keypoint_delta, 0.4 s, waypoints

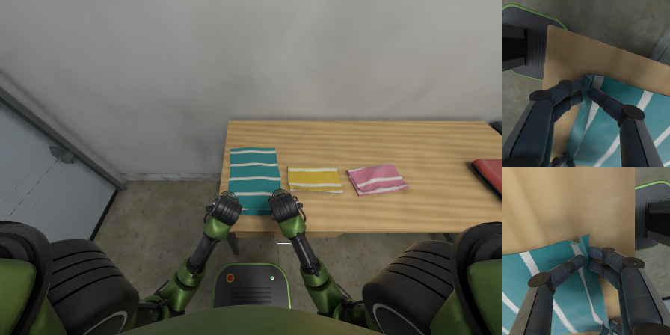R 111 717 271, 0 100 0, -15 0 -99, 3, tips 0 -9 143, 12 11 145, -12 10 145. L -88 717 262, 0 100 0, -20 0 98, 3, tips 0 10 143, 12 -10 145, -12 -10 145. Base. Head 0 54. Camera 1534, 0 81 58, 100 0 0

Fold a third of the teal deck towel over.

R501501503499501495501501504t500518491i500484494m500486494 L499501502501500495500500504t500482491i500515494m500516493 B500500500 E499500
